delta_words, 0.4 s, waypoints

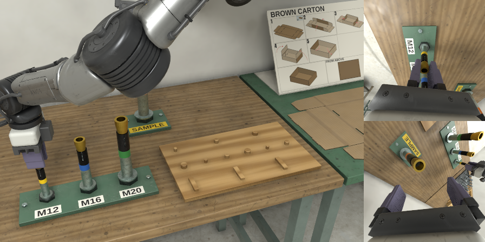R -149 371 1057, -9 91 -41, -11 -41 -90, 94. L -335 541 676, 0 100 0, -13 0 99, 18. Base. Camera 672, 0 55 84, 100 1 0

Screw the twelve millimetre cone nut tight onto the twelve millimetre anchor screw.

R right 0 L right 0 cw 32 open 15 B500500500
